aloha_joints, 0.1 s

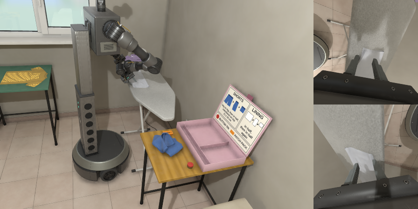R joints 53 11 -129 123 -24 -99 69, 293 -59 136, 63 18 -75, -77 13 -62, 40. L joints -1 55 -62 127 23 -57 -44, 349 283 137, 60 -10 -80, 79 -12 61, 39. Torso joints 945. Base. Camera -416 -1717 1049, 43 73 -53, 89 -45 9
[-0.024, 0.968, -1.081, 2.223, 0.400, -0.992, -0.765, 0.36, 0.925, 0.199, -2.252, 2.149, -0.415, -1.723, 1.208, 0.36, 0.945, 0.000, 0.000, 0.000]

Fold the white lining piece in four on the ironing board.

[0.096, 1.040, -1.118, 2.309, 0.124, -1.115, -0.472, 0.39, 0.947, 0.257, -2.221, 2.247, -0.475, -1.712, 1.233, 0.39, 0.945, 0.000, 0.000, 0.000]
